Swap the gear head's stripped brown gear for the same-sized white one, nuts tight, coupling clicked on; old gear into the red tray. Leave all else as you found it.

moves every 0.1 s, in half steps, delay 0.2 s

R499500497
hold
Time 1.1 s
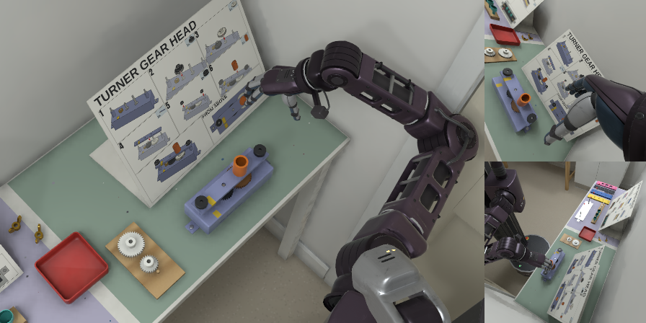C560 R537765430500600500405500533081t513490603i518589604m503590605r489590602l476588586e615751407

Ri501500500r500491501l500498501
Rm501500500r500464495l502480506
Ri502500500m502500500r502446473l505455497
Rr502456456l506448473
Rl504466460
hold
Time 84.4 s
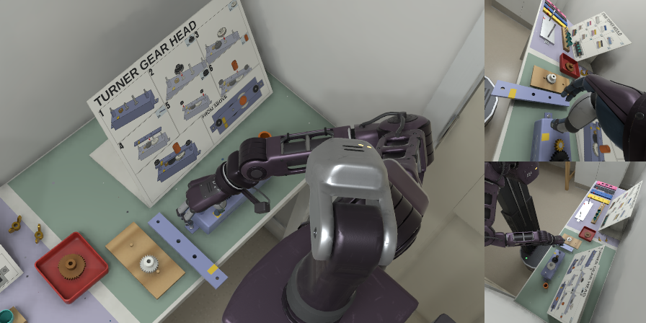C560 R504803387500600502406500465045t513511604i520567605m505568605r492534554l482533549e586734395

R485564479498452500500
R496540492500472500500
hold
hold
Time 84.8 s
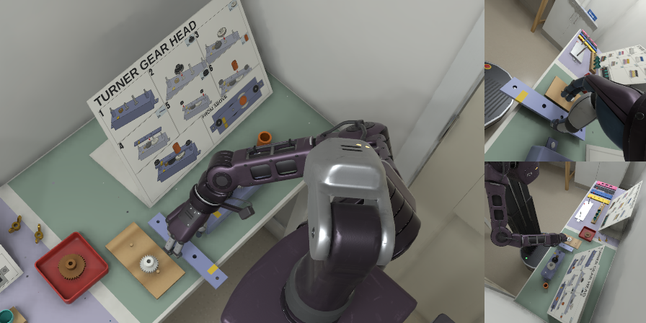C560 R498815379500600500428500431045t513511604i520567605m505568605r492534555l482533550e572741394

R500500498
hold
R500506498
R498518498
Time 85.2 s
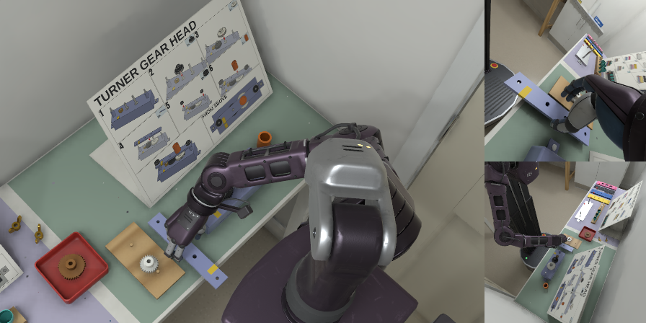C560 R498817378500600500432500427045t513511604i520567605m505568605r492534555l482533550e570742394

R498526498
R500526498
R500520498t500512500i499488500m500488500
R500512498
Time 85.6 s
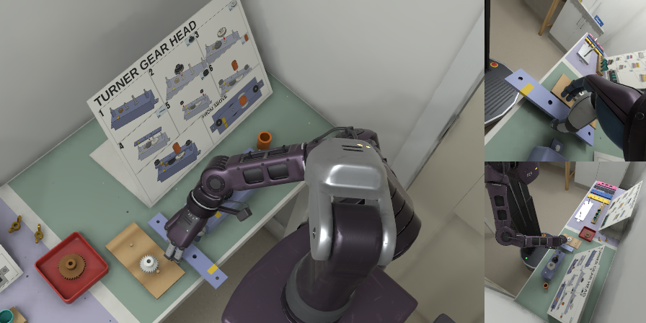C560 R498820378500600500431500427045t513511604i520567605m505568605r492534555l482533550e569743393

R498506500t500503500i500498500m500497500
Rt500505499i500500499m500500499
Rt501513497i499496499m500497498r500500498l500500498
Rt501519495i499492498m499493497l501500498
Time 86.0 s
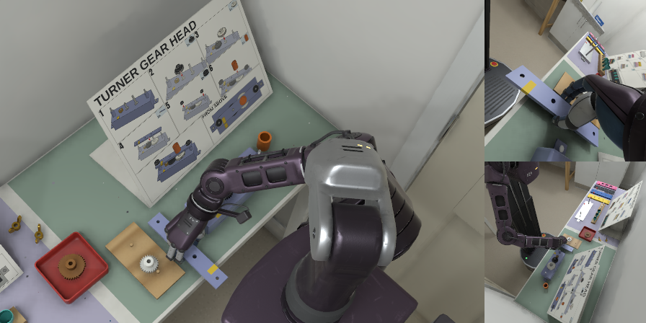C560 R498822378500600500431500427033t513516605i520561605m506561606r492534555l482533550e568745392

Rt501517496i499492499m499492498r500500498
Rt501517496i499489498m499490497r500500498l501501498
Rr500500498l501500498
Ri499490498m500491497r500500498
Rt502518495r500500498l500500498
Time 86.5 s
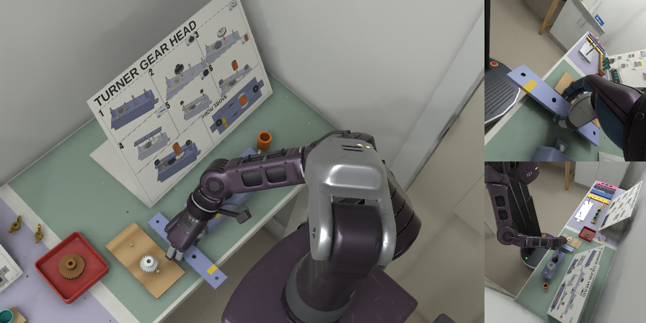C560 R498823378500600500431500427029t513519604i520560605m505560605r492534552l483533547e568745392

R500496498
R500476498m500492498r500500498l500500498
R500450500500504500500
R502426504500524500500
R506414508500546500500r500501498l500501499
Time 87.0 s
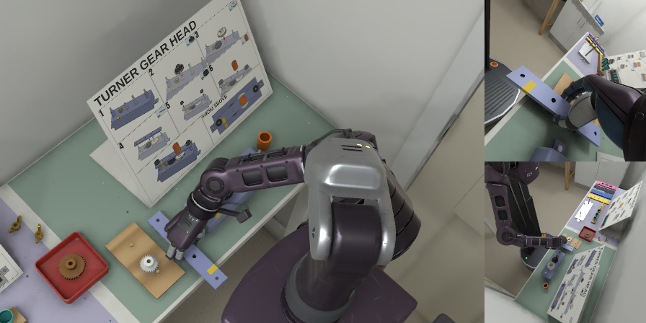C560 R498820378500600500431500427029t513519604i520560605m505560605r492534549l482533545e569744392

R515418519500564500500
R524428537498572500500
R533448552498576500500
R540464564498578500500
